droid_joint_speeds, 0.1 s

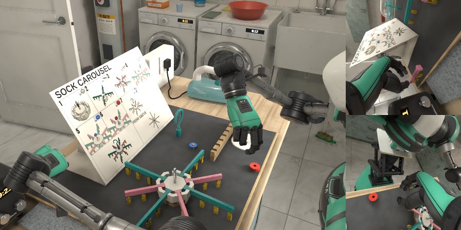R joints 57 43 -31 117 115 -115 -63, 335 -150 134, -1 0 -100, -74 68 1, 25, tips 15 27 124, 23 67 125, 7 67 125, -10 41 66, -21 39 59. L joints 80 13 -25 33 71 -67 -111, 773 168 90, 67 -5 -74, 6 100 0, 17, tips 15 -31 124, 24 -63 125, 7 -63 125, -10 -40 66, -22 -39 60. Torso joints 224. Base. Camera 201 556 648, 39 -76 -52, -89 -46 0

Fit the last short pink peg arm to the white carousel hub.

[0.00, 0.00, 0.00, 0.00, 0.00, 0.00, 0.00, 0.73, 0.000, 0.000, 0.000, 0.000, 0.000, 0.000, 0.000, 0.000, 0.000, 0.000, 0.000, 0.000, 0.000, 0.000, 0.000, -0.01, -0.06, 0.01, -0.15, 0.01, 0.09, -0.12, 0.83, 0.000, 0.000, 0.000, 0.000, 0.000, 0.000, 0.000, 0.000, 0.000, 0.000, 0.000, 0.000, 0.000, 0.000, 0.000, 0.000, 0.000, 0.000, 0.00]
